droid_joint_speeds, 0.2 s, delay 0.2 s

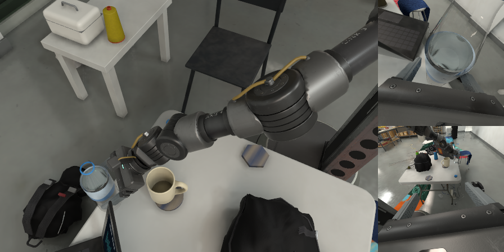R joints 50 37 -40 112 -65 16 -129, 465 -62 362, -9 92 -37, 98 14 12, 110. L joints 58 58 -99 49 -11 -26 -52, 595 770 109, 53 59 -60, 74 -67 0, 90. Torso joints 812. Camera 270 911 826, 24 -49 -84, -89 -45 1

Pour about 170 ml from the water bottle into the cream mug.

[0.00, 0.00, 0.00, -0.01, 0.00, 0.00, 0.00, 0.00, -0.01, -0.02, 0.00, -0.06, 0.01, 0.03, 0.00, 0.18, 0.000]
